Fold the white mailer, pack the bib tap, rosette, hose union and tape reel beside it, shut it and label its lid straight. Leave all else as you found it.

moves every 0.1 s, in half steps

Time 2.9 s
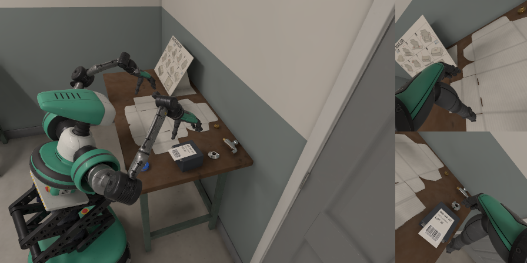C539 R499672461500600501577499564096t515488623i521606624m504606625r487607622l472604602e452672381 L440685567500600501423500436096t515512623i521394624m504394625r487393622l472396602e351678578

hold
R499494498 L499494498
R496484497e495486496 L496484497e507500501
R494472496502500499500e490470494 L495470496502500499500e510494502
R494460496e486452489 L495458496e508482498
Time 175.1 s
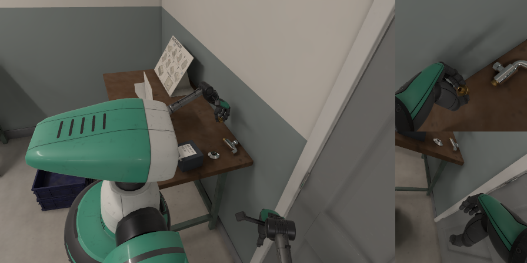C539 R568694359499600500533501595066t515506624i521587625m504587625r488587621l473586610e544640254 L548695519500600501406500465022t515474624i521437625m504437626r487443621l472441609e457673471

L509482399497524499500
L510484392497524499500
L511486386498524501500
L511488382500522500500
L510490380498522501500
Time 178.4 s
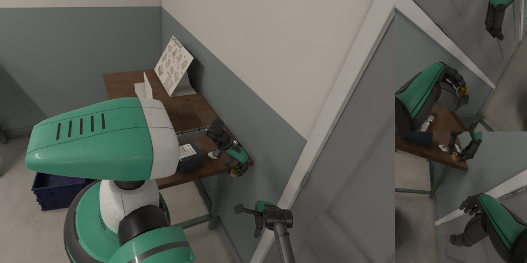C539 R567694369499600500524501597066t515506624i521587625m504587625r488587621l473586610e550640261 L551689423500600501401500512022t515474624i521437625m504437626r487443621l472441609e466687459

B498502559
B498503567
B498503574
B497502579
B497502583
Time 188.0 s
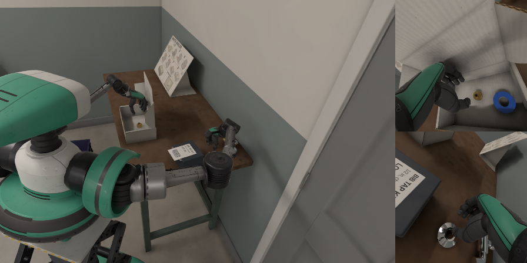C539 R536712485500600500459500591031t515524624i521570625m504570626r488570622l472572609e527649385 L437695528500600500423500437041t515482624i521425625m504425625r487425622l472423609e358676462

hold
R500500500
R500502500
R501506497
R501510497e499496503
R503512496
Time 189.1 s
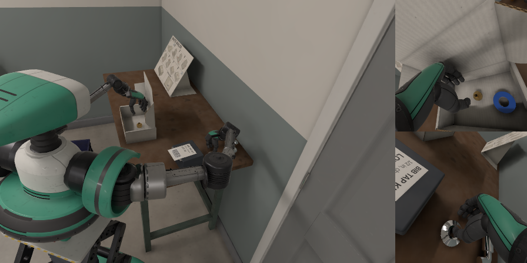C539 R536716485500600500459500591031t515524624i521570625m504570626r488570622l472572609e527650386 L437695528500600500423500437041t515482624i521425625m504425625r487425622l472423609e358675462

R500510500
R500512500
R500512500
R500512500
R498510501
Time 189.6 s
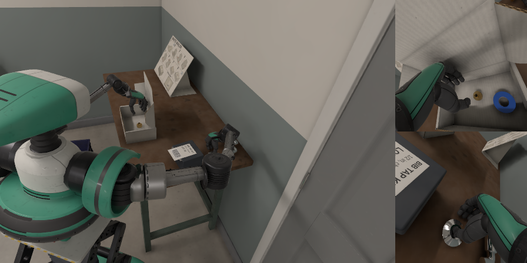C539 R536719485500600501459499591031t515524624i521569625m504569625r488570622l472572609e526651386 L437695528500600500423500437041t515482624i521425625m504425625r487425622l472423609e358675462

R500500500
Rm500501500
R500500500
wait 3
Ri501500500m500499500l500499500
Rt500504500i500496500m500495500r500495500l500495500
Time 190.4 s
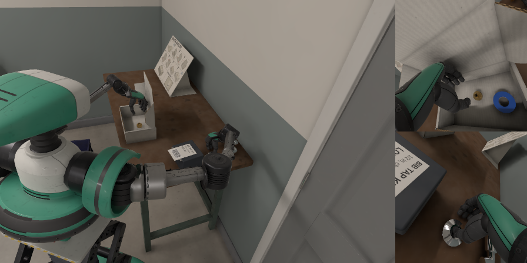C539 R536719485500600501459499591031t515524624i521569625m504569625r488570622l472572609e526651386 L437695528500600500423500437041t515482624i521425625m504425625r487425622l472423609e358675462

hold
Rt500504500i500495500m500495500r500495500l500495500
Rt500504500i500495500m500495500r500495500l500495500
Ri500495500m500495500r500495500l500495500
Rt500504500i500495500m500495500r500495500l500495500
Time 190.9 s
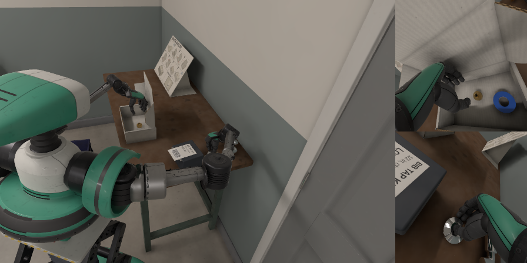C539 R536719485500600501459499591018t515529624i521563626m504562625r488562622l472564609e526651386 L437695528500600500423500437041t515482624i521425625m504425625r487425622l472423609e358675462

Rt500504500i500494500m500495500r500495500l500494500
Rt500504500i500494500m500495500r500495500l500494500
Rt500499500m500499500r500495500l501494500
Rt500507498i500496498m500499499r500496500l501497500
Rt501514496i500494497m500498498
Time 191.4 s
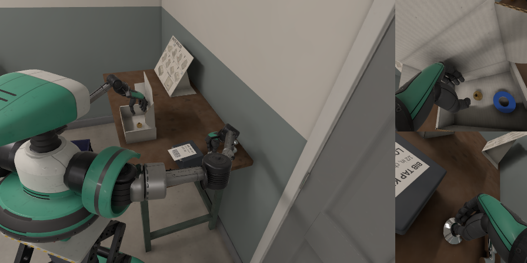C539 R536719485500600501459499591013t515531624i521559626m504558625r488554622l473555609e526651386 L437695528500600500423500437041t515482624i521425625m504425625r487425622l472423609e358675462

Rt502519494i499493497m500496498
Ri499492497
Ri499490497m501494498r500499500l500499500
R500500500
Rt501515495
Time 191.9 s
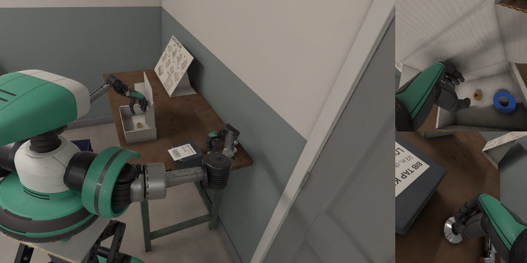C539 R536719485500600501459499591011t516533624i521559626m504558626r488553622l473555609e526651386 L437695528500600500423500437041t515482624i521425625m504425625r487425622l472423609e358675462

hold
R500498500 L492494502
R502490499497500499500 L463478512
R502472499 L432460521
R501440497t501513496m500494497r500499500l500499500 L414450526
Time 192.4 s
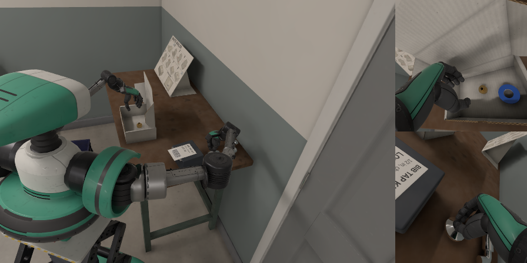C539 R537715484500600499458501591005t516536623i521555625m505557626r488553622l473554609e526650386 L428690531500600500423500437041t515482624i521425625m504425625r487425622l472423609e354674462

R497406499t501509497i500495498m500493497 L413450527
R489388497502508499500t500504500i500498500m500495498 L414448526
R476390492500514500500t500503500i500499500 L416450525
R462394488500518500500e509456464 L414450526
R449398484500518500500t500506498i500497499m500494498r500498500l500498500e508460467 L413450527
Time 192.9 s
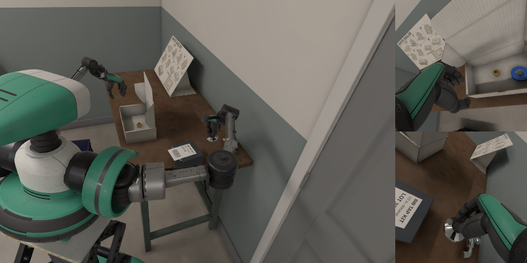C539 R531689483500600500467500594007t516535624i521555625m504557626r488552622l473553609e529642379 L406677538500600500423500437041t515482624i521425625m504425625r487425622l472423609e344669464

R434402480500516500500 L413450527
R426410478498516501500 L422456522
R419414479500516500500i500498500 L451468514
R417422478500516500500
R409430477500516500500
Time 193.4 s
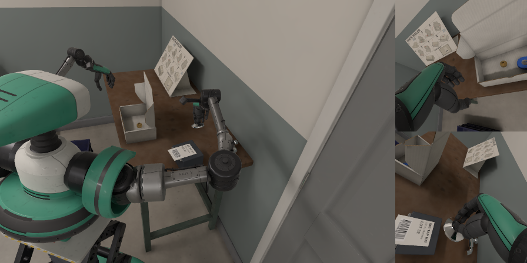C539 R511667477501600500481500598006t516535624i521555625m504556626r488550622l473552609e529636372 L393670542500600500423500437041t515482624i521425625m504425625r487425622l472423609e339664465

R404440480498516501500
R400456484498518501500
R401470490500520500500e491470522
R397484497500524500500
R392494504500526500500
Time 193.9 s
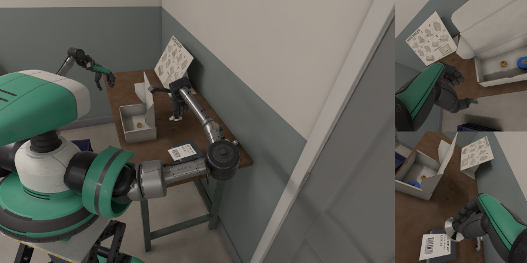C539 R486659474501600499498501600005t516535624i521555625m504556626r488550622l473551609e528629376 L394670541500600500423500437041t515482624i521425625m504425625r487425622l472423609e339664465

R386502514501526502500
R385500521501526502500
R383500526500526500500e452456590
R385500530500526500500
R388498535500526500500
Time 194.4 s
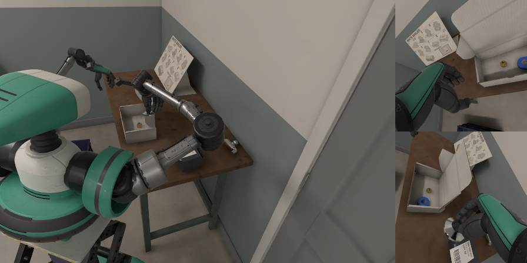C539 R457659480501600499520501598005t516535624i521555625m504556626r488550622l473551609e518620397 L394670542500600500423500437041t515482624i521425625m504425625r487425622l472423609e339664465

R392500540501526502500
R404500545503526501500e412470583
R422504549503526501500
R443516552502518499500
R462538553500510500500
